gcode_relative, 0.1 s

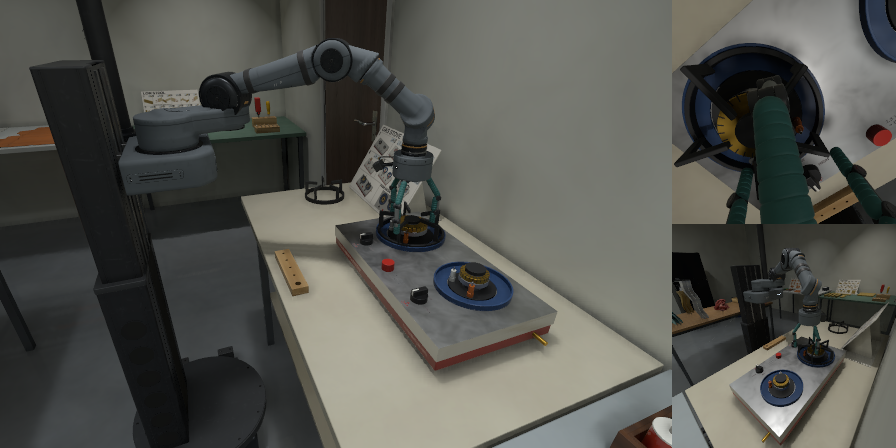R 632 -191 130, 0 0 -100, 9 -100 0, 121. Base. Camera 107 -973 588, 33 83 -45, 93 -37 1

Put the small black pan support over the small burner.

G91 G1 X0.2 Y-0.2 Z9.1
